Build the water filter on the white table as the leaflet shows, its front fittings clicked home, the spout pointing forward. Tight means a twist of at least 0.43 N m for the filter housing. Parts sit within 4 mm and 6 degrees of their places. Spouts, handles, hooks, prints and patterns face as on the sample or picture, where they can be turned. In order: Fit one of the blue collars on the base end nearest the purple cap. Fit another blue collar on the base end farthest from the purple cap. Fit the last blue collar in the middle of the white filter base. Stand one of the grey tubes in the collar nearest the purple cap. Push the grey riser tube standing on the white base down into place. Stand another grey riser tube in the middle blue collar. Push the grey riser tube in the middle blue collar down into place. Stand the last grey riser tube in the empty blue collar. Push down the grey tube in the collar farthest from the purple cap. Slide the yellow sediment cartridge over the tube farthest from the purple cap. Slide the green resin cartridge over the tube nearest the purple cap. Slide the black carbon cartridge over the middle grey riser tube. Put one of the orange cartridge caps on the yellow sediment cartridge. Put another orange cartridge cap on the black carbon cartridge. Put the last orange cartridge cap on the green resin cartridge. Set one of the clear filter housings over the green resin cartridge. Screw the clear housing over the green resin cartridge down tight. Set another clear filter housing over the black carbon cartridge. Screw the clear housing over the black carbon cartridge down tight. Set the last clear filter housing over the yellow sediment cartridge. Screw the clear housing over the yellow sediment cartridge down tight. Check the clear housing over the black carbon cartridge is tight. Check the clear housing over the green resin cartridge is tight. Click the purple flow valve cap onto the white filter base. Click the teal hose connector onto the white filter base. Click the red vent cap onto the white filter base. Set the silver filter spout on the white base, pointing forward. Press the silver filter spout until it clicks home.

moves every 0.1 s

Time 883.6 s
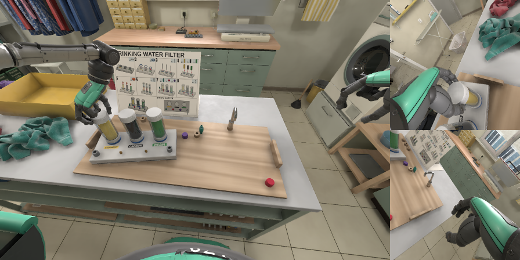C547 R607568326500600500461500592044t515517624i524576625m507576626r490540566l479539560e628533223 L410591352500600501571500570055t515489625i525419625m506419625r490460561l479461554e400522294 E507545

Lt500502500i500498500m500498500
Lt500505500i500494500m500494500r500500501l500500501
Lr500500502l500500502
Lt500502500i499496500
Lr500500502l500500502
Lr500500502l500500502
hold
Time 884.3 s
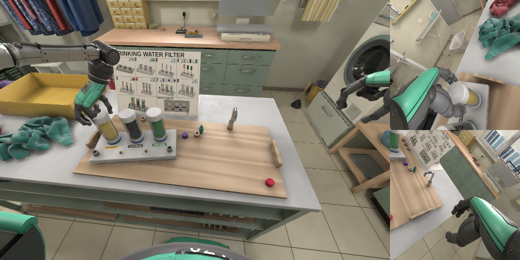C547 R607568326500600500461500592044t515517624i524576625m507576626r490540566l479539560e628533223 L410591352500600501571500570064t515493625i524414625m506414625r491460564l479461558e400522294 E507545

Lt500498500i500503500m500503500r500499503l500500502
Lt500496500i500505500m500505500l500500502
Lt500496500i500505500
Lt500496500i500505500m500505500
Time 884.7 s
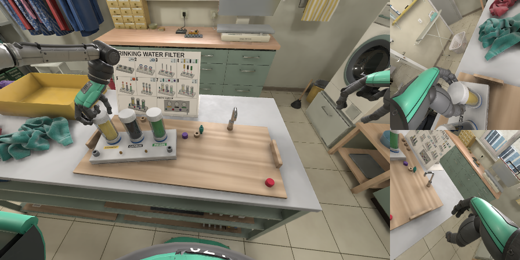C547 R607568326500600500461500592044t515517624i524576625m507576626r490540566l479539560e628533223 L410591352500600501571500570055t515489625i524419625m506419625r491460566l479461560e400522294 E507545

Lt500496500i500505500m500505500
Lt500496500i500505500m500505500
Lt500497500i500501500m500501500
Lt501488499i499505500m500505499r499500497l500500498
Lt501480497i499509499m500508498l501500497
Lt501478496i499510498m500510497
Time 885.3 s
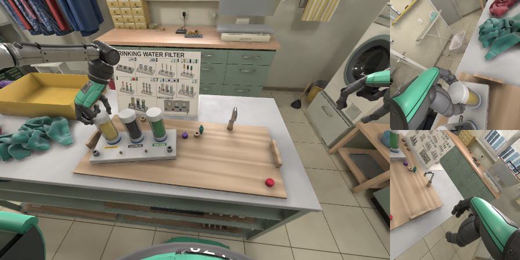C547 R607568326500600500461500592044t515517624i524576625m507576626r490540566l479539560e628533223 L410591352500600501571500570051t515487624i524421626m506421625r490460564l479461558e400522294 E507545

Lt501477496i499513498m500512497r500500497l501499497
hold
Lr500500497l500500498
Lr500500497l500500498
hold
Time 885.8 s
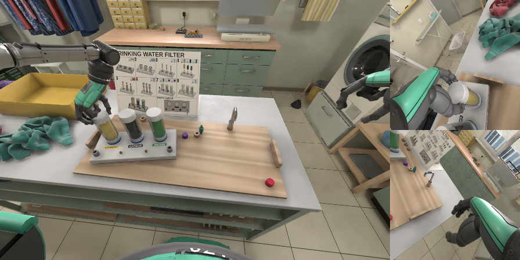C547 R607568326500600500461500592044t515517624i524576625m507576626r490540566l479539560e628533223 L410591352500600501571500570050t515487624i524421625m506421625r490460560l479460555e400522294 E507545

Lt501483498i499509499m500509498
Lt500494500i500503500m500503500r500500501
Lt500501500i500499500m500499500l500500501
Lt500501500i500499500m500499500
Lt500501500i500498500m500498500
Lt500502500i500498500m500498500
Lt500505500i500494500m500494500r500500501l501500501
Lr500500502l501501502
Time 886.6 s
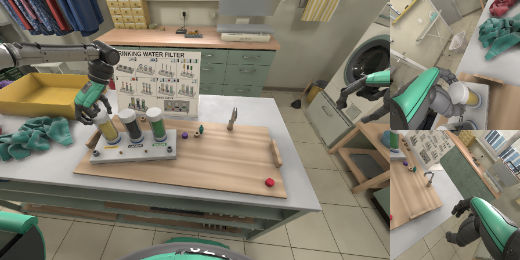C547 R607568326500600500461500592044t515517624i524576625m507576626r490540566l479539560e628533223 L410591352500600501571500570058t515491625i524417625m506418625r490460561l478460555e400522294 E507545

Lt500502500l501501503
Lr500500502
Lm501500500r500500502l500500502
Lr500500502l500500502
Lt500498500i500503500m500503500r500500503l500500502
Lt500496500i500505500m500505500r500500502
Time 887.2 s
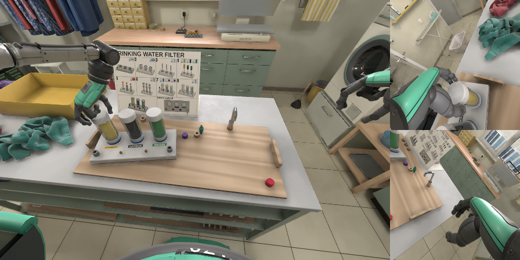C547 R607568326500600500461500592044t515517624i524576625m507576626r490540566l479539560e628533223 L410591352500600501571500570063t515492625i524414625m506414625r490460565l479461559e400522294 E507545

Lt500496500m500505500
Lt500496500i500505500m500505500
Lt500496500i500505500m500505500
Lt500496500i500505500m500505500
Lt500497500i499502500m500502500
Lt501489499i499505500m500505499r500500498l500500498
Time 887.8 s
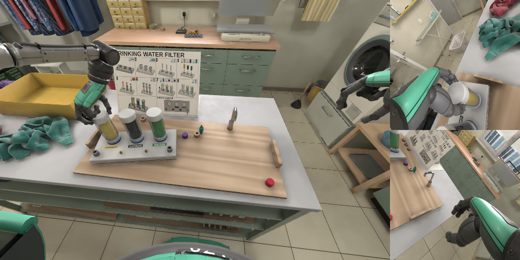C547 R607568326500600500461500592044t515517624i524576625m507576626r490540566l479539560e628533223 L410591352500600501571500570053t515489625i524421626m506421626r490460566l479461560e400522294 E507545

Lt501480497i499508498m500509497r500500497l501500497
Lt501478496i499510498m500510497
Lt501477496i499512498m500512497r500500497l501499497
Lr500500497
Ll500500498
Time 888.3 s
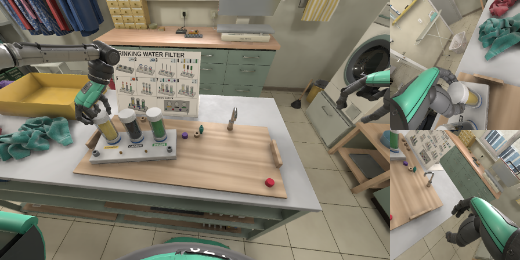C547 R607568326500600500461500592044t515517624i524576625m507576626r490540566l479539560e628533223 L410591352500600501571500570050t515487624i524421625m506421625r490460562l479460555e400522294 E507545

Lr500500497l500500498
hold
Lt501483498i499509499m500509498
Lt500494500i500503500m500503500r500500501
Lt500501500i500499500m500499500l500500501
Lt500501500i500499500m500499500
Lt500501500i500498500m500498500
Lt500502500i500498500m500498500
Lt500505500i500494500m500494500r500500501l500500501
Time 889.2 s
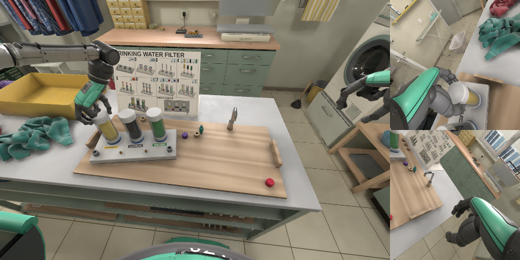C547 R607568326500600500461500592044t515517624i524576625m507576626r490540566l479539560e628533223 L410591352500600501571500570056t515489625i525419625m506419626r490460560l479460554e400522294 E507545

Lr500500502l501501502
Lt500502500i499496500l500501504
Lr500500502
Lr500500502
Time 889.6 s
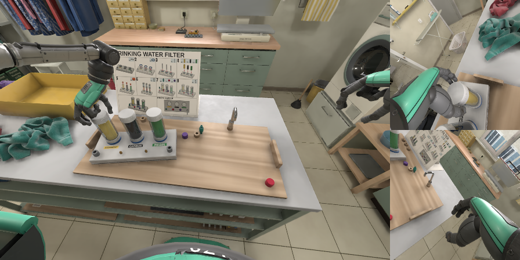C547 R607568326500600500461500592044t515517624i524576625m507576626r490540566l479539560e628533223 L410591352500600501571500570064t515493624i524414625m506414625r491460563l478461558e400522294 E507545

Lr500500502l501500502
Lt500497500i500503500m500503500r499500503
Lt500495500i500505500m500505500
Li500505500m500505500
Lt500496500i500505500m500505500
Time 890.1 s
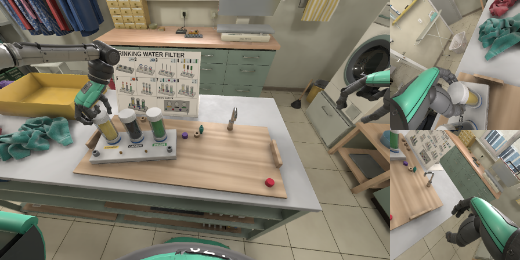C547 R607568326500600500461500592044t515517624i524576625m507576626r490540566l479539560e628533223 L410591352500600501571500570055t515489625i524419625m506419626r490460566l479461560e400522294 E507545

Lt500496500i500505500m500505500
Lt500501500i500505500m500505500
Lt500497500i500502500m500502499
Lt501487499i500505500m500505499r500499498l500499498
Lt501478497i499508499m500508498r500500497l501500497
Lt501477497i499510499m500509498l501500497
Lt501477496i499512498m500512497r500500497l501500497
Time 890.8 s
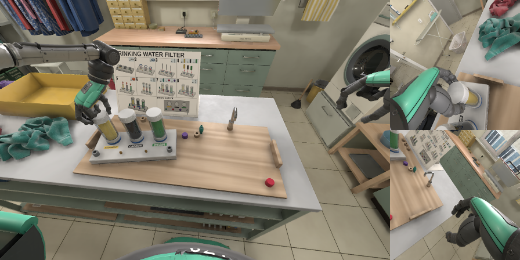C547 R607568326500600500461500592044t515517624i524576625m507576626r490540566l479539560e627533223 L410591352500600501571500570051t515486624i524421626m506421625r490460563l479461557e400522294 E507545

Lr500500497
Ll500500497
Lr500499497l500500498
hold
Lt501483497i499509499m500509498r500500498l500500499
Lt500494500i500503500m500503500r500501501
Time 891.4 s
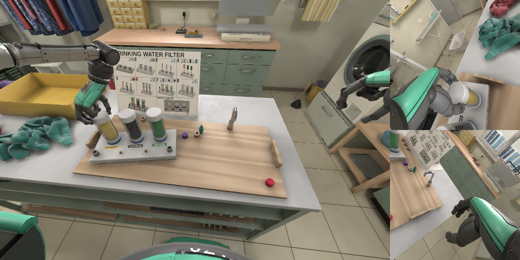C547 R607568326500600500461500592044t515517624i524576625m507576626r490540566l479539560e628533223 L410591352500600501571500570053t515488625i524421626m506421626r490461560l478461554e400522294 E507545

Lt500501500i500499500m500499500l500500501
Lt500501500i500499500
Lt500501500i500498500m500498500
Lt500502500i500498500m500498500
Lt500505500i500494500m500494500r500500501l501500501
Lr500500502l501500502
Lt500502500l501500504
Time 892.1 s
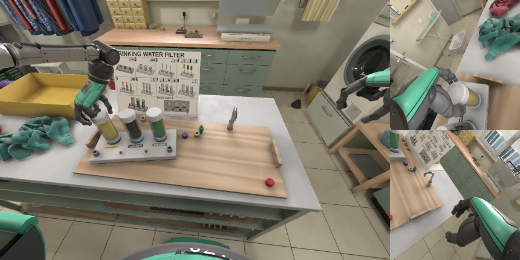C547 R607568326500600500461500592044t515517624i524576625m507576626r490540566l479539560e628533223 L410591352500600501571500570064t515493625i524414626m506414625r490461562l479461556e400522294 E507545

Li499499500r500500502l500500503
Lr500500502
Lr500500502l500500502
Lt500497500i500502500m500503500r500499503
Lt500495500i500504500m500505500
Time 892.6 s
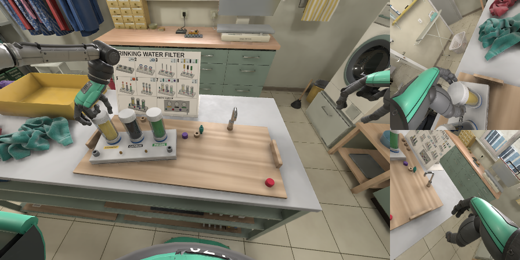C547 R607568326500600500461500592044t515517624i524576625m507576626r490540566l479539560e628533223 L410591352500600501571500570062t515492625i524415626m506415625r490460565l479461560e400522294 E507545

Li500504500m500505500
Lt500496500i500505500m500505500
Lt500496500i500505500m500505500
Lt500501500i500505500m500505500
Lt500499500i500501500m500501500
Lt500491499i500503499m500504498r500500499l500500499
Lt501481498i499507499m500507498r500500497l501500497
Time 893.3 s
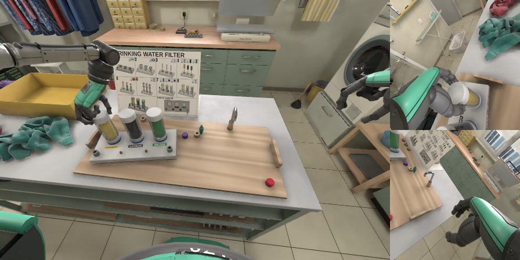C547 R607568326500600500461500592044t515517624i524576625m507576626r490540566l479539560e628533223 L410591352500600501571500570053t515489625i524421625m506421625r490460566l479461560e400522294 E507545

Lt501477497i499510499m500510498
Lm500510498r500500497
Lt501477496i499512498m500512497r500500497l501500497
hold
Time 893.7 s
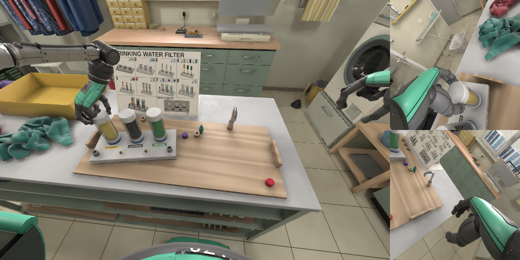C547 R607568326500600500461500592044t515517624i524576625m507576626r490540566l479539560e628533223 L410591352500600501571500570051t515486625i524421625m506421625r490460562l479461557e400522294 E507545

Lr500500497
Li499511499r500500497l500500498
Lt501483497i499508499m500509498r500500498
Lt500494500i500503500m500503500r500500501l501500500
Lt500501500i500499500m500499500l500500501
Lt500501500
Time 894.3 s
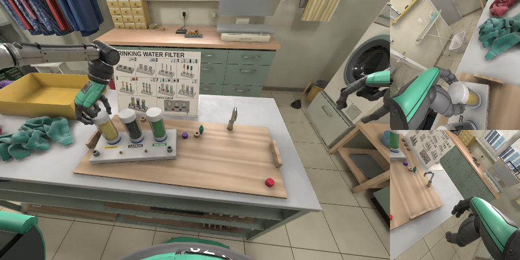C547 R607568326500600500461500592044t515517624i524576625m507576626r490540566l479539560e628533223 L410591352500600501571500570053t515488625i524420625m506420625r491460560l479461554e400522294 E507545

Lt500501500i500498500m500498500l500500501
Lt500502500i500498500m500498500
Lt500505500i500494500m500494500r500500501
Lr500500502l500500502
Lt500502500
Lr500500502
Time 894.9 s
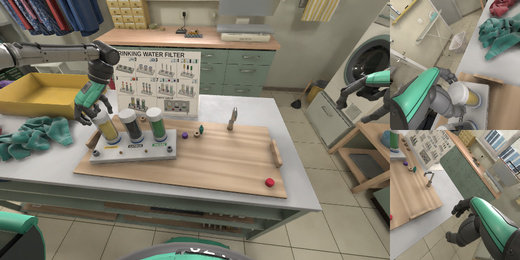C547 R607568326500600500461500592044t515517624i524576625m507576626r490540566l479539560e628533223 L410591352500600501571500570064t515493625i524414625m506414625r491460563l479461557e400522294 E507545

Lr500500502l500500502
hold
Lt500498500i500503500m500503500r499500503l500500502
Lt500496500i500505500m500505500
Lt500496500i500505500
Lt500496500i500505500m500505500
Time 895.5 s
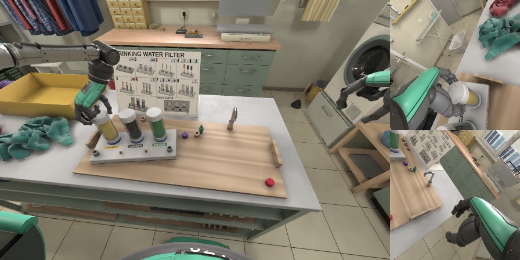C547 R607568326500600500461500592044t515517624i524576625m507576626r490540566l479539560e628533223 L410591352500600501571500570057t515490625i524418625m506418625r490460566l478461559e400522294 E507545

Lt500496500i500505500m500505500
Lt500496500i500505500m500505500
Lt500497500i499502500m500501500
Lt501488499i499505500m500505499r500499498l500500499
Lt501480497i499509499m500508498r500500497l501500497
Lt501478496i499510498m500510497
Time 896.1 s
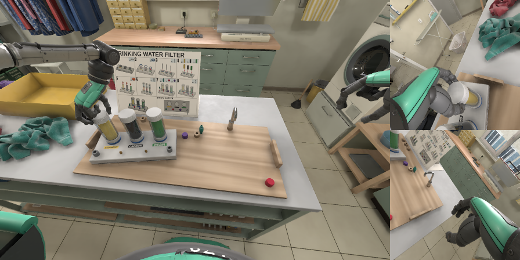C547 R607568326500600500461500592044t515517624i524576625m507576626r490540566l479539560e628533223 L410591352500600501571500570051t515487624i524421626m506421625r490460564l479461557e400522294 E507545

Lt501477496i499512498m500512497r500500497l501499497
Li499513498r500500497l501499498
Ll501500498
Lr500500497l500500498
hold
Lt501483498i499509499m500509498
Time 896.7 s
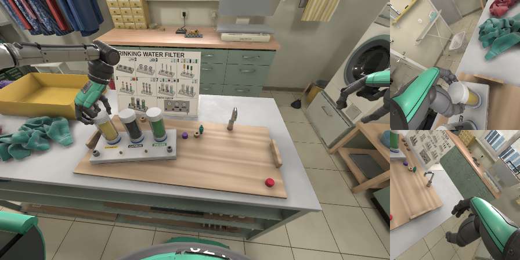C547 R607568326500600500461500592044t515517624i524576625m507576626r490540566l479539560e628533223 L410591352500600501571500570050t515487624i525422625m506421625r490460559l479460554e400522294 E507545

Lt500494500i500503500m500503500r500500501
Lt500501500i500499500m500499500l501500501
Lt500501500i500499500m500499500
Lt500501500i500498500m500498500
Lt500502500i500498500m500498500
Lt500505500i500494500m500494500r500500501l500500501
Li499495500r500500502l500500502
Lt500502500r500499503
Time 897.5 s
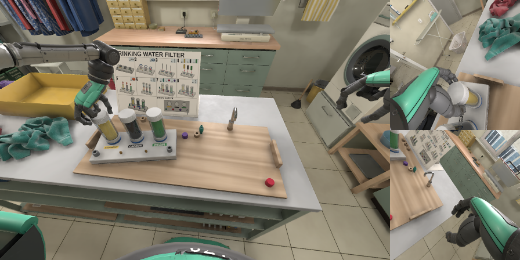C547 R607568326500600500461500592044t515517624i524576625m507576626r490540566l479539560e628533223 L410591352500600501571500570063t515493625i525415625m506415625r490460561l479460555e400522294 E507545

Lr500499503l500500502
Lr500500502l500500502
Lr500500502
Lt500497500i500503500m500503500r500500502l500501502
Lt500495500i500505500m500505500
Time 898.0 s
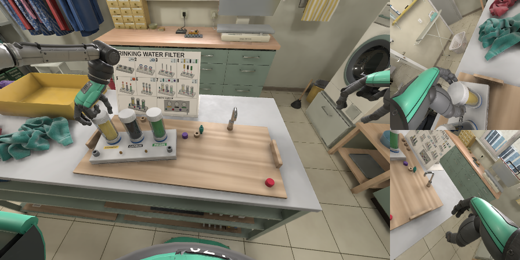C547 R607568326500600500461500592044t515517624i524576625m507576626r490540566l479539560e628533223 L410591352500600501571500570061t515492625i524416625m506415625r490460565l478461559e400522294 E507545

Li500505500
Lt500496500i500505500m500505500
Lt500496500i500505500m500505500
Lt500501500i500501500m500505500
Lt500497500i500502500m500501500
Lt501488499i499505500m500504499r500500498l501499499
Lt501479497i499509499m500508498r500500497l501499497
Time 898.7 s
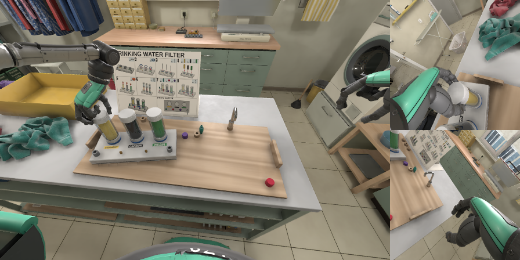C547 R607568326500600500461500592044t515517624i524576625m507576626r490540566l479539560e628533223 L410591352500600501571500570053t515488625i524421626m506421626r490460566l478461559e400522294 E507545

Lt501477496i499510498m500510497
Lt501477496i499513498m500512497r500500497
Lr500500497l500500498
Ll500500498
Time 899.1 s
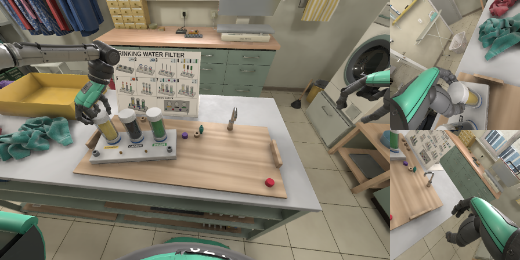C547 R607568326500600500461500592044t515517624i524576625m507576626r490540566l479539560e628533223 L410591352500600501571500570050t515487624i524421625m506421625r490460561l479460555e400522294 E507545

Lr500500497l500500498
Ll500499498
Lt501483498i499509499m500509498
Lt500494500i500503500m500503500r500500501l500500501
Lt500501500i500499500m500499500
Lt500501500i500499500m500499500
Lt500501500i500498500m500498500
Lt500502500i500498500m500498500
Lt500505500i500494500m500494500r500500501l500500501
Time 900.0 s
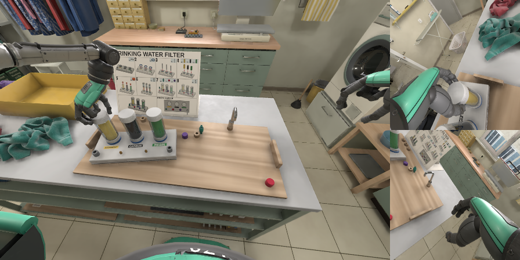C547 R607568326500600500461500592044t515517624i524576625m507576626r490540566l479539560e628533223 L410591352500600501571500570056t515490625i524419625m506419625r490460561l478460555e400522294 E507545

Lr500500502l500500502
Lt500502500r500499503
Lr499499503l500500502
Li499500500r500500502l500500502
Lr500500502
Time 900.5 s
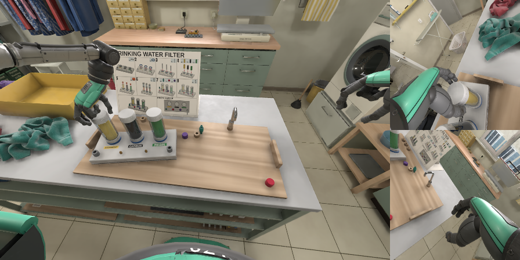C547 R607568326500600500461500592044t515517624i524576625m507576626r490540566l479539560e628533223 L410591352500600501571500570064t515493625i524414625m506414625r490459564l478460558e400522294 E507545

Lt500498500i500503500m501503500r500501502l501501502
Lt500496500i500505500m501505500
Lt500496500m500505500
Lt500496500i500505500m500505500
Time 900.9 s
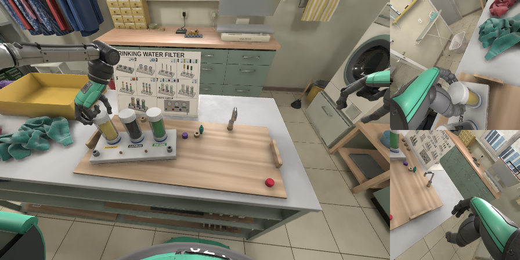C547 R607568326500600500461500592044t515517624i524576625m507576626r490540566l479539560e628533223 L410591352500600501571500570056t515489625i524418625m506418625r490460566l479461559e400522294 E507545

Lt500496500i500505500m500505500
Lt500496500i500505500m500505500
Li500502500m500502500
Lt501488499i499505500m500505499r500499498l500500498
Lt501479497i499508499m500509498r500500497
Lt501478496i499510498m500510497l501500497
Lt501477496i499512498m500512497r500500497
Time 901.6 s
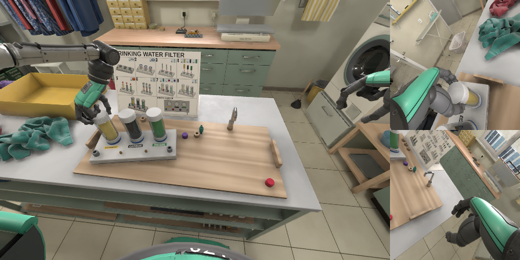C547 R607568326500600500461500592044t515517624i524576625m507576626r490540566l479539560e628533223 L410591352500600501571500570051t515487624i524421625m506421625r490460563l479461557e400522294 E507545

Li499513498m500513497r500500497l501499497
hold
Lr500500497l500500498
Ll500500498
Lt501483498i499509499m500509498
Lt500494500i500503500m500503500r500500501l500499500
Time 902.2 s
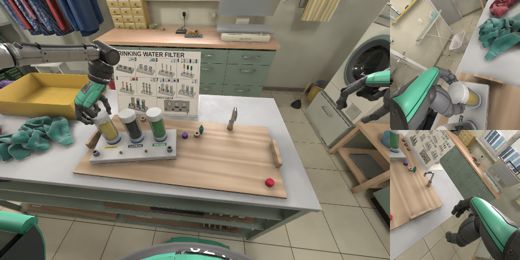C547 R607568326500600500461500592044t515517624i524576625m507576626r490540566l479539560e628533223 L410591352500600501571500570052t515488625i524421625m506421626r490460560l479460553e400522294 E507545

Lt500501500i500499500m500499500l500500501
Lt500501500i500499500m500499500
Lt500501500i500498500m500498500
Lt500502500i500498500m500498500
Lt500505500i500494500m500494500r500500501l501500501
Lr500500502l500500502
Lt500502500i499496500r500499503l500500503
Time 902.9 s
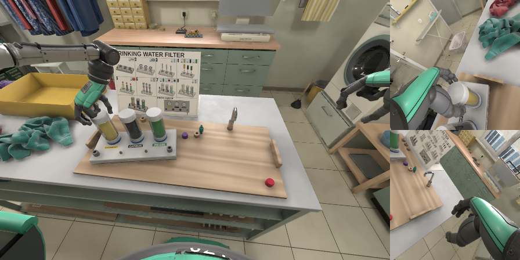C547 R607568326500600500461500592044t515517624i524576625m507576626r490540566l479539560e628533223 L410591352500600501571500570064t515493625i524414625m506414626r490460562l479460555e400522294 E507545

Lr500499503l500500503
Lr500500502
Lr500500502l500500502
Lt500498500i500502500m500503500r500500502l500501502
Lt500496500i500504500m500505500
Lt500496500i500504500m500505500
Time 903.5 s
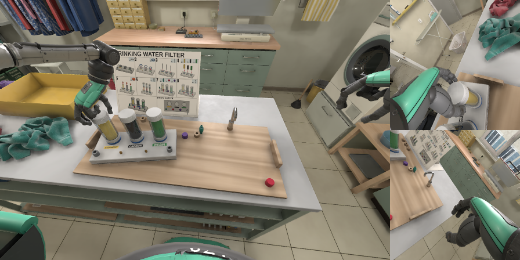C547 R607568326500600500461500592044t515517624i524576625m507576626r490540566l479539560e628533223 L410591352500600501571500570061t515491625i523415625m506416626r491459566l478461559e400522294 E507545

Lt500496500i500505500m500505500
Lt500496500i500505500m500506500
Lt500496500i500505500m500506500
Lt500500499i500501500m500501500
Lt500492499i500503499m500504498r500500499l500500499
Lt501483498i499507499m500508497r500500497l501500497
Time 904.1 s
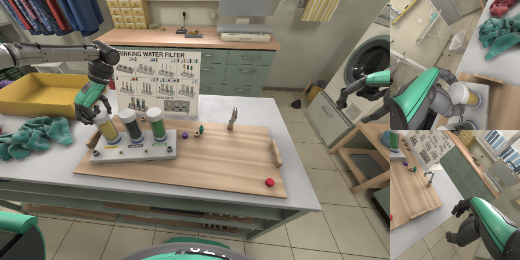C547 R607568326500600500461500592044t515517624i524576625m507576626r490540566l479539560e628533223 L410591352500600501571500570053t515488624i524421625m506421625r491459566l478461559e400522294 E507545

Lt501477497i499510499m500511497
Lr499500497l501499497
Lt501477497i499512499m500512498r499500497l501499497
hold
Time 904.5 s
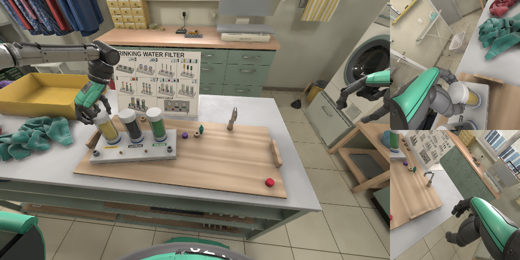C547 R607568326500600500461500592044t515517624i524576625m507576626r490540566l479539560e628533223 L410591352500600501571500570051t515487624i524421626m506421625r490459561l479460555e400522294 E507545

Lr500500497l500500498
Lm500512497r500499497l500500498
Lt501483498i499508499m500509498r500500498
Lt500494500i500503500m500503500r500500501l501500500
Lt500501500i500499500m500499500l501500501
Lt500501500i500499500m500499500
